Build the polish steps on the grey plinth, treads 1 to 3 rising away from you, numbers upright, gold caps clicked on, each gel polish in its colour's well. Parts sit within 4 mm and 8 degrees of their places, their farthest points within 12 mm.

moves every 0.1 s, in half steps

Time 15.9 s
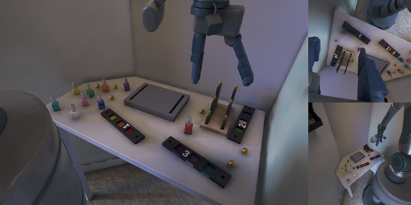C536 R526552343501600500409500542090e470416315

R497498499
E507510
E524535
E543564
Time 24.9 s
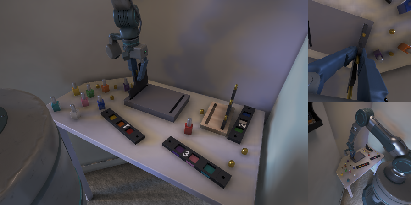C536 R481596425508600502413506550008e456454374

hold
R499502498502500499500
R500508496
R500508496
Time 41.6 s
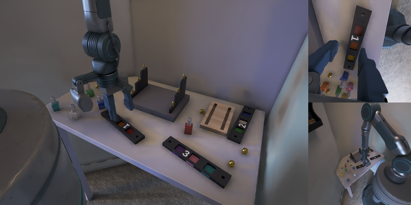C536 R465605372501600501428501430056e462447366

R493506496
hold
R497500497
hold
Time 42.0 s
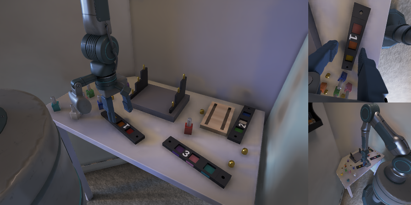C536 R464607371500600501428501430056e462448367

hold
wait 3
R501498499
hold
hold
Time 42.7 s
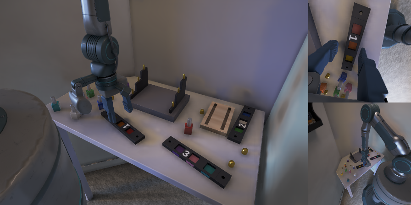C536 R464607371500600501428501430056e462448367

hold
R499510499
R500524497
R501538499
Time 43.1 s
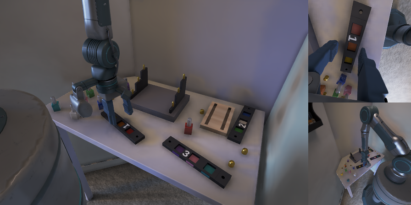C536 R464609371500600501428501430056e463451369

R500544500500498500500
R500536500
R500524500500500500500
hold
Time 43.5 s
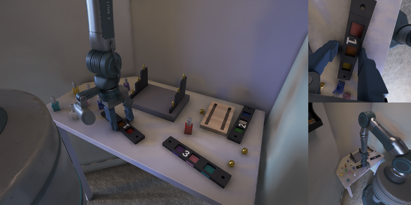C536 R464617372500600501429501430056e465458372

R499502499
hold
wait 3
R499498499500500500460
R499498499500500500460
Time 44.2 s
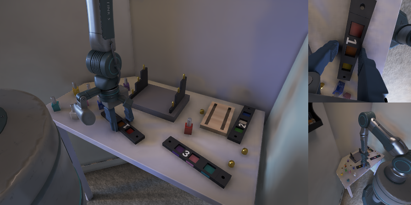C536 R464618372500600500429500430048e465459373

R499498499500500500460
R500498497500500500460
R500498497500500500490
R499498499500500500490
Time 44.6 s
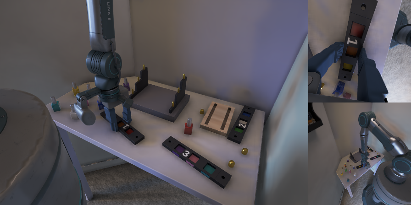C536 R464618371500600500429500430042e465459373

R499494499500502500490
R500484500500504500500
R501472501501518499500
R503462503501540499500
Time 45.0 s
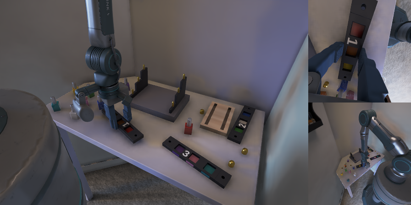C536 R464614372500600501422501437042e464456371

R506458505500558500500
R512458511500566500500
R518462517500570500500
R522466520500572500500
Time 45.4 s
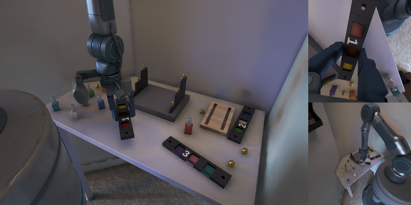C536 R467606375500600500402501482042e463448367

R525468523500572500500
R525472525502572500500
R529474527500570498500
R531476530500570498500
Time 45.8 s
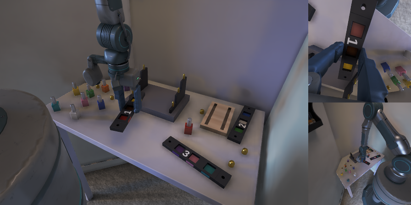C536 R473600380500600500406500534042e464444363

R533478534502572499500
R534480533502572499500
R535482535500572500500
R537484537500572500500
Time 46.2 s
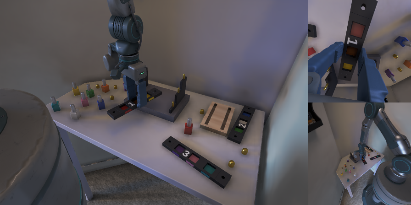C536 R481597388500600501437499577042e465442361

R536484537501572499500
R536484536501572498500
R534486534501572498500
R534488534501572498500
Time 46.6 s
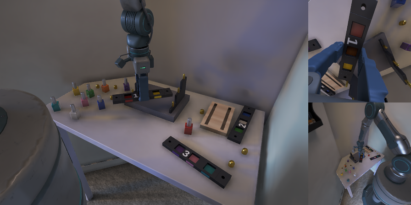C536 R489594396501600501485499599042e467444361

R533490534502572498500
R531492533502572500500
R527496527502566500500
R522498520500558500500
